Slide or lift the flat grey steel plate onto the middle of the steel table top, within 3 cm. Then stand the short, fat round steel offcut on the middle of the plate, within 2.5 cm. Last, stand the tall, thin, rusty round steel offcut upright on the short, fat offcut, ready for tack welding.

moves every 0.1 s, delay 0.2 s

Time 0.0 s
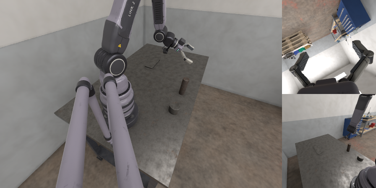C545 R568570390586549486529476593092

hold
R498502504501501501500
R494506510503502502500
R489511520506504503500
R484517530509507505500
R479521537512509507500
R477523541515510509500
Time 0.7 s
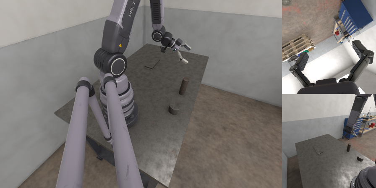C545 R564573396584553485534471589092

R477524542518511510500
R476525542520513511500
R476525543521513513500
R477525543522512514500
R478525542523513514500
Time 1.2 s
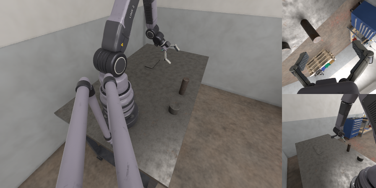C545 R552586418569571489558454567092

R478524542523513514500
R478524541523513515500
R479524540523514515500
R480524539522515515500
R480524539521515516500
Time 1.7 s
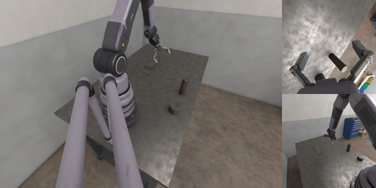C545 R540600441548587509583452528092

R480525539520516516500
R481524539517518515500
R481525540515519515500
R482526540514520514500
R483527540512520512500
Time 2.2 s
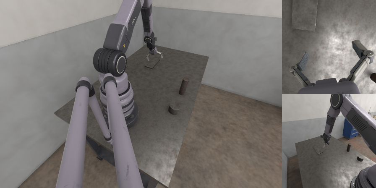C545 R529613463528591530596475485092

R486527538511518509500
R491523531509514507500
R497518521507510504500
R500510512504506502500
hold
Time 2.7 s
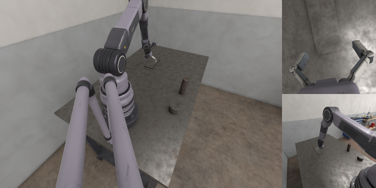C545 R522626481523589539589497455092

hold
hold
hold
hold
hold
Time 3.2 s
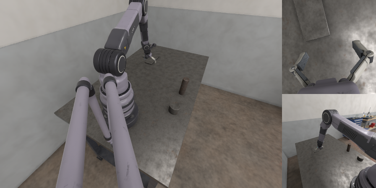C545 R522629484523588541587500450092

R500500503
R500499506501500500500
R500498510
R501497513501500499500
R501497515502500499500
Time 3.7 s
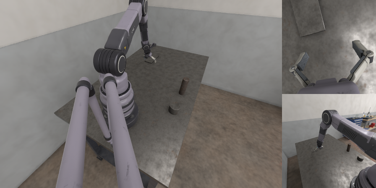C545 R522628485523588541587500450092

R501497517502500499500
R502497517501502499500
R502498516501504499500
R501499516500504499500
R501499516500504499500
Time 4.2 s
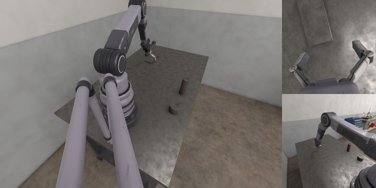C545 R523627494526586543586500448092

R502500516499504500500
R502502517499503501500
R502504518499500501500
R502506518498498501500
R503511519498495501500
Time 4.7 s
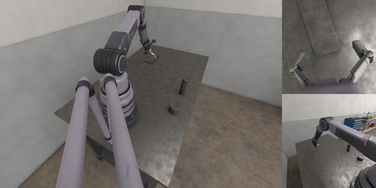C545 R524627503529587541582499443092

R504516519499494501500
R504520516500495501500
R504521512500497501500
R504517508
R503511504
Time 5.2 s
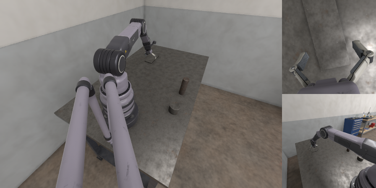C545 R526635512524588541586500450092

R502506502
hold
hold
hold
R500500500500500500470
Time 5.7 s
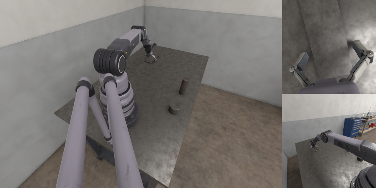C545 R527640514524588541587500450092

hold
hold
hold
hold
hold
hold
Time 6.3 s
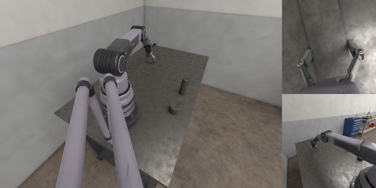C545 R527640514524588541587500450075

hold
hold
hold
R500499496500499500500
R501498492500498500500
R503497484500496500500
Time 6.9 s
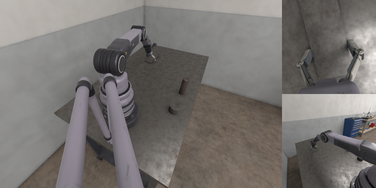C545 R527640513524588541587500450075

R504497477500495500500
R505496470500495500500
R505496465500495500500
R506495462500496500500
R506495459501497500500
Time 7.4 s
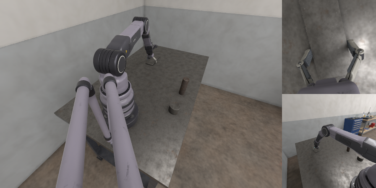C545 R529640502520588542591500458075

R506496456
R504497453500500500500
R500495452
R497496453500502500500
R493498454500504501500
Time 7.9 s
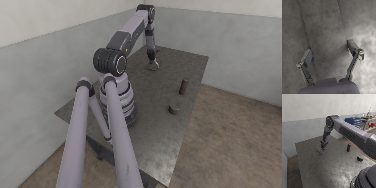C545 R531639481518588543593500462075

R491498454500505500500
R489498454500505500500
R488499454500505500500
R487500456500504500500
R486500458500503500500
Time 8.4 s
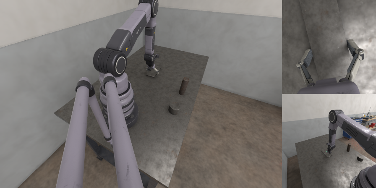C545 R526638453521588542590500455075

R489500468500502500500
R492500479500502500500
R496500489
hold
hold
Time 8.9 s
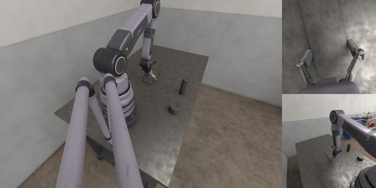C545 R520639436523588541587500451075

hold
R500499500500500500517
hold
hold
R500499498
R501494494
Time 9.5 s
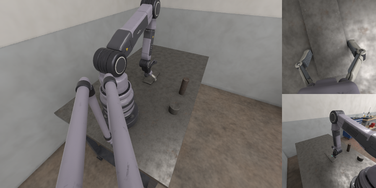C545 R520639436523588541587500451082

R504489488500502501500
R510484476499505501500
R516482463499507500500
R520482455499510500500
R522484452499512501500
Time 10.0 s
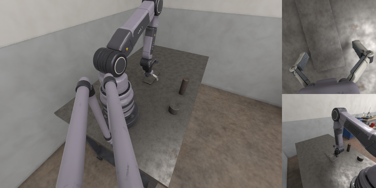C545 R522635430524588540585501448092

R523487450498513502500
R523489450498513502500
R523490450497513503500
R523492450497513504500
R523492450497514504500
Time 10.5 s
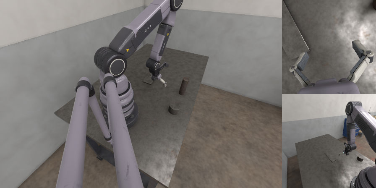C545 R534626403530590532572501431092

R524492450498515502500
R523493450499515501500
R520494450499516500500
R515496451499517500500
R509500456499516499500
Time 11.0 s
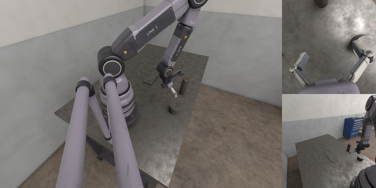C545 R546622376532593521551502414092

R504506472499511498500
R500510488500506497500
R500508496
R500503499
hold
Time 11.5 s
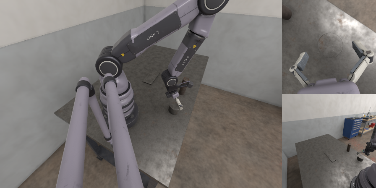C545 R551623357538592512530500405092

hold
hold
R498506501
R498513501
R500520501
R502524501
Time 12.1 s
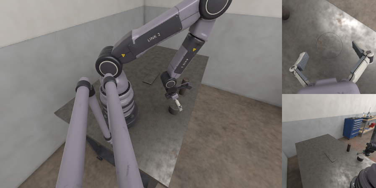C545 R550625357538592512530500405092

R503520501
R503514501
R502507501
hold
hold
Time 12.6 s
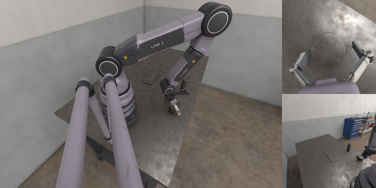C545 R551635357538592512530500405092

hold
R500500500500500500460
R500500500500500500460
R500500500500500500460
R500500500500500500462
hold
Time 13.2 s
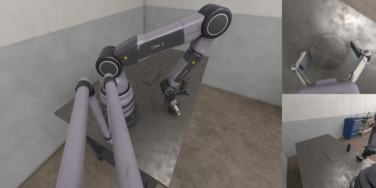C545 R551636358538592512530500405087

hold
hold
hold
hold
hold
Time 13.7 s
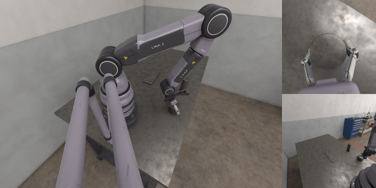C545 R551636358538592512530500404062

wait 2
R499493502
R497486506500499500500
R494482519500496499500
R489480532500493500500
R487484542500490500500
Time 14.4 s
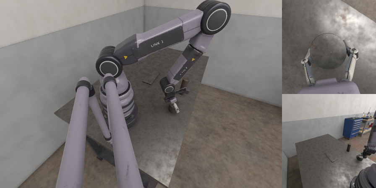C545 R550633360538592512531500405062

R486489548501487499500
R486493549501486500500
R487493549500486500500
R487492550500486500500
R485492550500486500500
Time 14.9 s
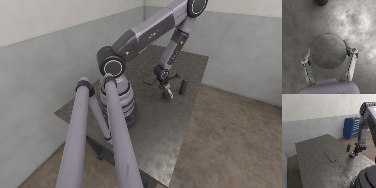C545 R544628384534592521551500414062

R484492550501485500500
R484493549501485500500
R484494548500486500500
R483494548500486499500
R482496548501487499500
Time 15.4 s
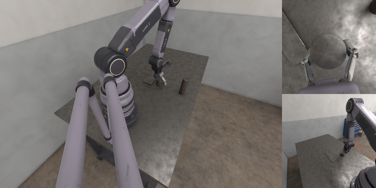C545 R535626411528592529572500430062

R482498548501488500500
R483502545500490500500
R485505540500491500500
R490507528501494500500
R496507516
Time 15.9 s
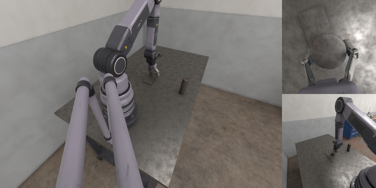C545 R526627437521592534585500448062

R499504506500499500500
hold
hold
hold
hold
R501502500
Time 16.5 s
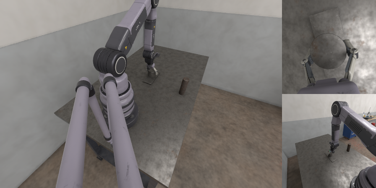C545 R524630443519592535587500452062

R501506499
R500506499
R500503500
hold
hold
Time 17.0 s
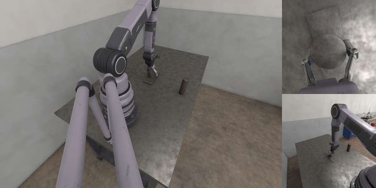C545 R524633443520591535587500451062

R500502499500500500530
hold
hold
R500499499
R500493498
R501485494
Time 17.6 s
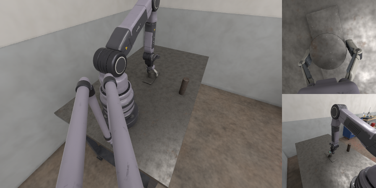C545 R524634443520591535587500451075

R505476484500503500500
R511470474500506500500
R518471466500509500500
R523475460500512500500
R527479457501515500500
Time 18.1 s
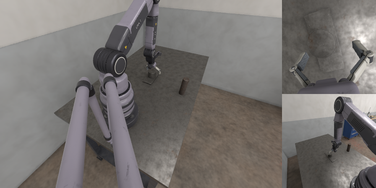C545 R527624436521591535585500448092

R529482457501516500500
R530483459500517499500
R531483458500517499500
R532484460500517499500
R534484461500517499500
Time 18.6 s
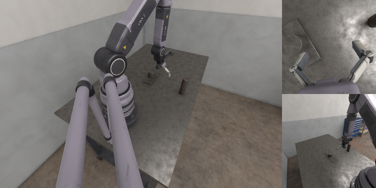C545 R541612413530591529568501427092

R536486465501515498500
R534491470501513498500
R526500481500508499500
R517506492499504500500
R509505498
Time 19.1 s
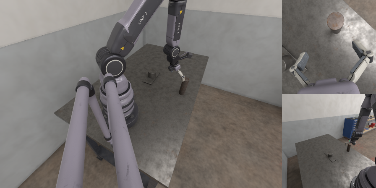C545 R559605393539590520544501410092

R503502499
hold
hold
R504503503500500500481
R509507505
